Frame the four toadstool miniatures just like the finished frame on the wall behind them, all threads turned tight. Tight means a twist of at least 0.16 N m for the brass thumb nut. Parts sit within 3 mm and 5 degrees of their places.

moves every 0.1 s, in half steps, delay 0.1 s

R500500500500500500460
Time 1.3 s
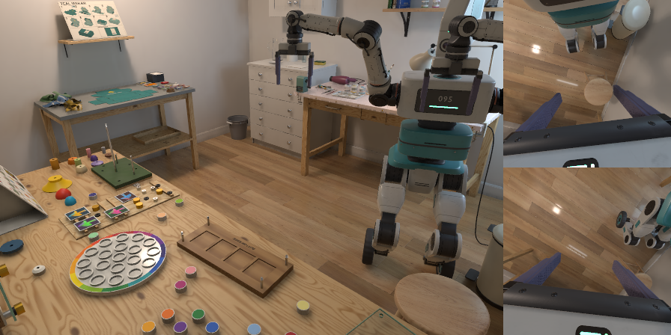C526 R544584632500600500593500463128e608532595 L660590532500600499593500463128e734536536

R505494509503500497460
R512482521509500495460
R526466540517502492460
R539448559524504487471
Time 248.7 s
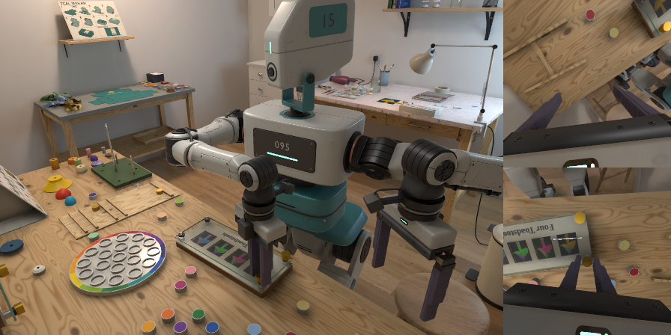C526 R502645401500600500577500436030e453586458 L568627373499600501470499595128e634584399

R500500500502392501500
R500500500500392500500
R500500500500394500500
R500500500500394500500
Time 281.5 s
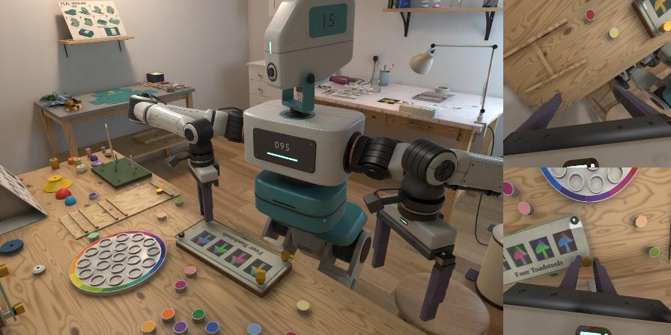C526 R463645466500600500432500573030e411577519 L568627373499600501470499595128e634584398

R500500500500394500500
R500500500502394501500
R500500500502392501500e498510495
R501500498501392498500
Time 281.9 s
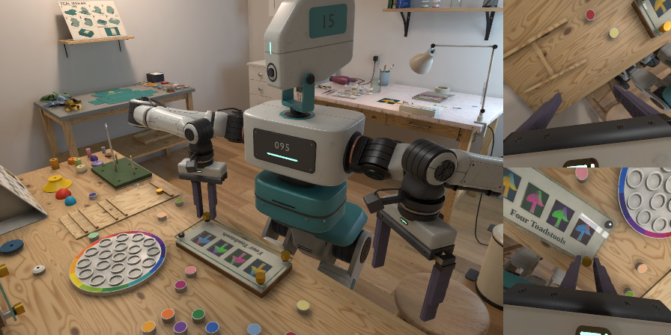C526 R463645466499600500401499510030e410580518 L568627373499600501470499595128e634584398

R500500500501394498500
R500500500500394500500e499508497
R500500500500394500500
R500500500500392500500
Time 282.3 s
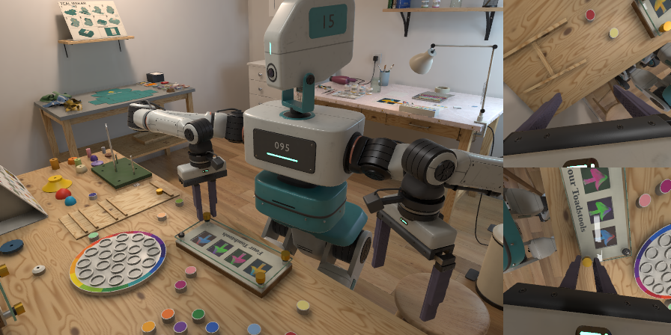C526 R463645465499600500425500434030e410582518 L568627373499600501470499595128e634584398

R498500499500392500500
R500500500500394500500e499510497
R500500500502394501500
R500500500502392501500
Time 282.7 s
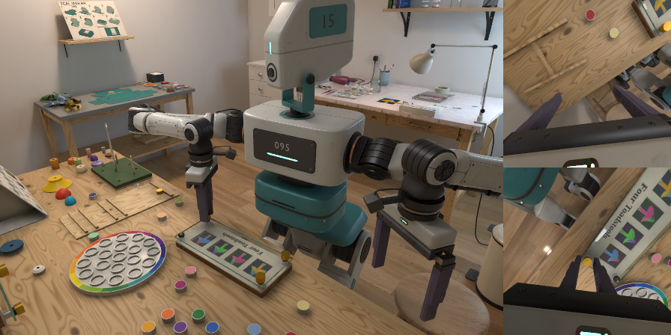C526 R463644465499600500497500400030e409585517 L568627373499600501470499595128e634584398

R500502500501392498500
R500500500501394498500e500506500
R500500500500394500500
R500500500500392500500
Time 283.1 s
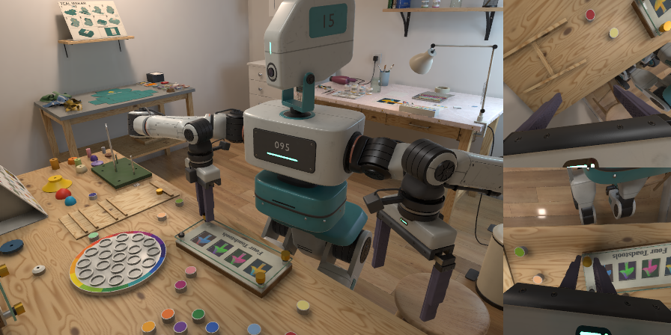C526 R463645465500600500571500430030e409588517 L568627373499600501470499595128e634584398

R500500500502392501500
R500500500500394500500
R500500500500394500500e502504496
R500500500500394500500
